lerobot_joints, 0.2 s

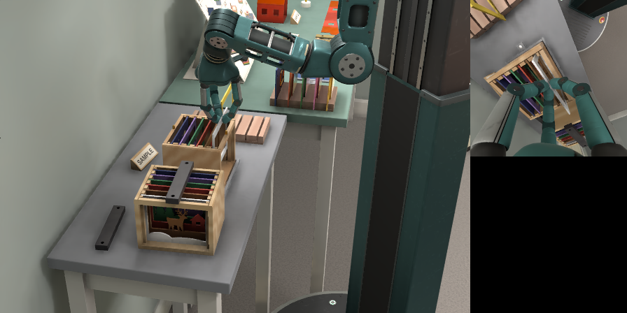R joints 31 -5 115 -37 -95 -120, 283 -198 956, -4 3 -100, 18 98 2, 0, tips 0 -7 151, 9 5 152, -6 3 151. Torso joints 841. Base. Camera 897 1056 1673, -40 -76 -51, -89 46 0
{"j1.pos": 31.1, "j2.pos": -5.2, "j3.pos": 115.0, "j4.pos": -36.7, "j5.pos": -94.7, "j6.pos": -120.1, "grip.pos": 0, "thumb_x.pos": 0.0, "thumb_y.pos": -7.1, "thumb_z.pos": 150.8, "index_x.pos": 9.3, "index_y.pos": 5.4, "index_z.pos": 152.2, "middle_x.pos": -5.9, "middle_y.pos": 3.4, "middle_z.pos": 151.5, "t1.pos": 841.3, "forward.pos": 0.0, "left.pos": 0.0, "turn_left.pos": 0.0}

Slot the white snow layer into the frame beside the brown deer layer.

{"j1.pos": 30.9, "j2.pos": -6.0, "j3.pos": 112.1, "j4.pos": -36.6, "j5.pos": -91.6, "j6.pos": -117.6, "grip.pos": 2, "thumb_x.pos": 0.0, "thumb_y.pos": 4.2, "thumb_z.pos": 144.4, "index_x.pos": -10.9, "index_y.pos": -6.2, "index_z.pos": 138.8, "middle_x.pos": 10.9, "middle_y.pos": -6.2, "middle_z.pos": 139.2, "t1.pos": 841.4, "forward.pos": 0.0, "left.pos": 0.0, "turn_left.pos": 0.0}
